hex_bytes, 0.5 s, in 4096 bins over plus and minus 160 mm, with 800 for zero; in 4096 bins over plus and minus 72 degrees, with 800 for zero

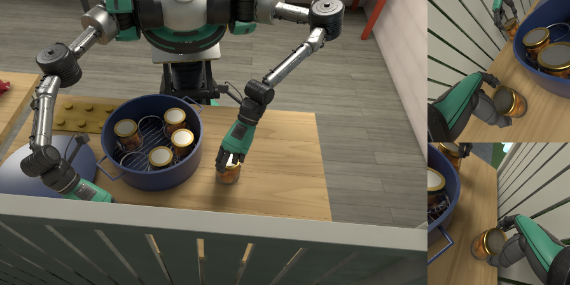R -268 749 317, 0 100 0, 90 0 -44, 68, tips 16 6 125, 24 89 125, 6 89 125, -10 43 56, -22 42 51. L 63 744 492, 0 100 0, 54 0 84, 82, tips 15 2 124, 24 -95 126, 7 -95 126, -10 -41 65, -22 -39 59. Base. Camera 854, 2 81 59, 100 -2 0

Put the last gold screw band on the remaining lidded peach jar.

81D819855800800C9E7218008008008008008008008008008008008008008008008CA98469780080080025A80080080080080080080080080080080D80580980080D800800800
